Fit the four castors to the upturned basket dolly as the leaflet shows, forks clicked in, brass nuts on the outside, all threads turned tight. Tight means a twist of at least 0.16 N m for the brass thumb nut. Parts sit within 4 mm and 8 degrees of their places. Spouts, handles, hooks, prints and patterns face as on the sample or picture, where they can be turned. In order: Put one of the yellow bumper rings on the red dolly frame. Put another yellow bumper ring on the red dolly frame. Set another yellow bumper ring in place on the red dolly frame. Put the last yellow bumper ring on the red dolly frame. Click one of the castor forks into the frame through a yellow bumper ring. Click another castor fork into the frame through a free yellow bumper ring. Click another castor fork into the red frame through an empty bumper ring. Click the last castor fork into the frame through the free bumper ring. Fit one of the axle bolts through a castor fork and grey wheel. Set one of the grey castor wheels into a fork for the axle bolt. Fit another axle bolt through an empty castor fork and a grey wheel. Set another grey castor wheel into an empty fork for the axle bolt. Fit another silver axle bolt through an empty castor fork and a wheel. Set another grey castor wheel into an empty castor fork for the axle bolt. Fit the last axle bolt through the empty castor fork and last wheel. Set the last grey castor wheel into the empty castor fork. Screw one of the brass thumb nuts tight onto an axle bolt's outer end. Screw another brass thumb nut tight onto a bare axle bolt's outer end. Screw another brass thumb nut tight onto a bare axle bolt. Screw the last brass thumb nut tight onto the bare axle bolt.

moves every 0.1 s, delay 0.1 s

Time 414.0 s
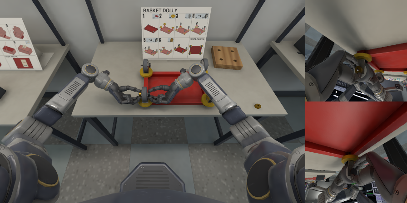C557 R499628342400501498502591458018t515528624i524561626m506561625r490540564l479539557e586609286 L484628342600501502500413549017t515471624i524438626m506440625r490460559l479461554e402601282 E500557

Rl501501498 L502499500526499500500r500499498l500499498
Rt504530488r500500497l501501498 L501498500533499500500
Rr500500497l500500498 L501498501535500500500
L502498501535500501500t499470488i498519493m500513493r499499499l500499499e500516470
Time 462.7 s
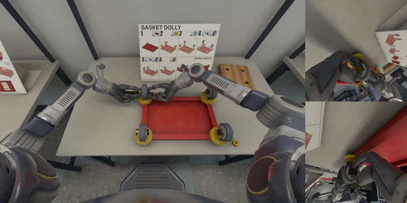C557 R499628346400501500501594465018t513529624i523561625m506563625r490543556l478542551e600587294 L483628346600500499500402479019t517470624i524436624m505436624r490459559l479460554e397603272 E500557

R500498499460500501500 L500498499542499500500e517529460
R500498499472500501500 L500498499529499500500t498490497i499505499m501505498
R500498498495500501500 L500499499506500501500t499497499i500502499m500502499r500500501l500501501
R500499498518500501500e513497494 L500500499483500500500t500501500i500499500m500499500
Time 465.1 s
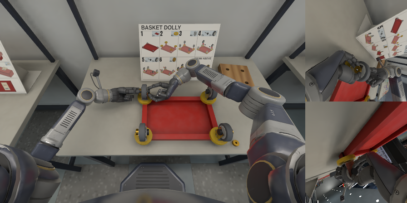C557 R499628346400500500500562421018t511529624i524561625m506563625r490543556l478542551e588587303 L483628346600500500500428431019t517470624i524437625m506435625r491459558l479459552e403615254 E500557

R500498498 Lt497489497l500499499
R500498498500500500500t504516496 Lt497487496i499504498m500507497r499499499
Lt497486496i499505498r500499499
Lt497485495m500508497
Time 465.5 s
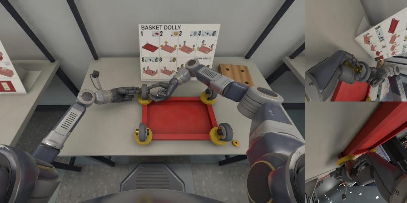C557 R499628346400500500500561421018t512529624i524561625m506563625r490543556l478542551e587587303 L483628346600500500500429429019t516470624i524437624m506436625r490458556l478458551e404616253 E500557

hold
Lr500499500
R499498498 L499500498
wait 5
Rt505516495
hold
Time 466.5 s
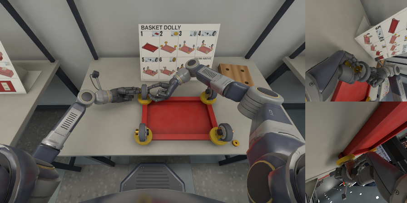C557 R498628346400500500500561421018t513529624i524562625m506563625r490543556l478542551e587587303 L483628346600500500500429429019t516470624i524437624m507435625r490457556l478458551e404616253 E500557

hold
R499498498500499500500 L500500498
R499498498502499500500 L500500498498500501500t497489497i499504499m499506498
R499499498511499501500 L500500498489500501500t499496499i500501500m500502499
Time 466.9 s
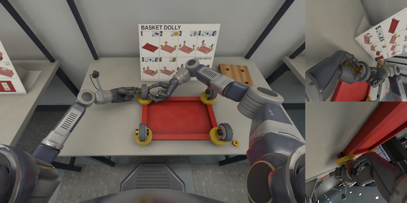C557 R499628346400500500500561421018t514529624i524562625m506563625r490543556l478542551e587587303 L483628346600500500500429430019t516470624i524437624m507435625r490457556l478458551e404616253 E500557

R499499499523499501500e515496493 L500500498477500500500t500501500i500499500m500499500
R499499499536500500500 L500501498464500500500t500502500i500498500m500498500
R499499500546501500500t497516495m500492496 L500501498454500500500m500499500e485468547
R499500500551501500500 L500499499449500500500
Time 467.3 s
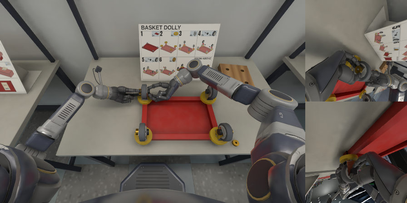C557 R499627346400500499500588452018t519529624i523563626m506561625r490543556l478542551e594586299 L483628346600501500501407464024t516473624i524434625m506434625r490457556l478458551e399610262 E500557

R499500500552500500500e524510471 L500499500448499500500e503470550
R499499500552500501500t495516495 L500499500449499499500i500501500
R499498500551500501500e513521467 L500499500451500499500t500499500i500502501m500503500r500503510l501503509
R498498499542500501500 L500499499459501499500t500495499i500499500m500502499
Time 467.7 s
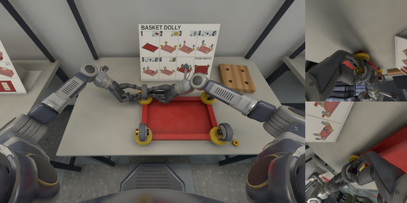C557 R499628346400500499500596526018t516529624i523563626m506562625r490543556l478542551e605591286 L483628346600501501500408540025t515474624i524435625m507433625r490457556l478458551e399597282 E500557

R498498499529500500500 L500499500472500500500t501488497i499502499m499505498r500502506l500501505
R498498498506500500500 L500500499496500500500t502483495i499505498m499506497r500499498l500499498
R499499498483500500500e499489514 L500500498518500500500t502484496m499507498r500500497l501500497e490501489
R499500498464500500500 L499500498536500500500t503485496i499506499r500500497l501499498
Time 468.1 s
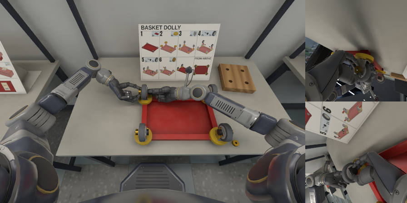C557 R498627346400500499500586551018t513530624i523562625m506564625r490543556l478542551e606597278 L483628346600501501500421562020t514471623i523435624m506436624r490459563l479460557e404594291 E500557

R499500498453500500500e488479533 L499500498546500500500t501485496r500500497l501499498
R499500497449500500500t503515496m500489495 L500500498551500500500l500500498
R499499497448499500500e476487533 L500500498553500501500t499485496r500500497l500500498e493525455
R499499497448499500500 L500499499553500501500t498485496r500499497l500500498
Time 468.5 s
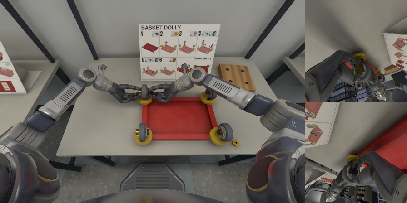C557 R499628346400500500500599485018t511529624i524561625m506564625r490543556l478542551e603589290 L483628346600500501500400498020t517471624i523436625m505437625r490459560l479460554e397600276 E500557

R499498497450499501500 L500499499550500501500e512533453
R499498497459500501500t504516496i499493498 L500498499541500500500
R499498498471500501500 L500498499529500500500t498489497i500504499m501504498l500499499
R499498498494499501500e493498504 L500499499506500500500t500497499i500502499m500502499l500499500
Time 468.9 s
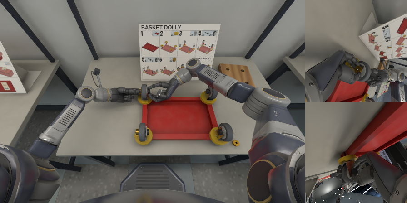C557 R499628346400501500501572431018t512529624i524561625m506563625r490543556l478542551e590587301 L483628346600500500500420441020t516470624i523435625m505436625r490458557l479460552e401613256 E500557

R499498498518499501500 L500499499483500500500t501501500i500499500m500500499r500500501l500500501
R499499498536500501500 L500500499464500500500t501503500i500498500m500499500l500501501e480471538
R499499499546500501500 L500500498453500500500t501502500m500499500
R499499499551500501500t499517495i498491497m500492497e529505473 L500500499449500500500
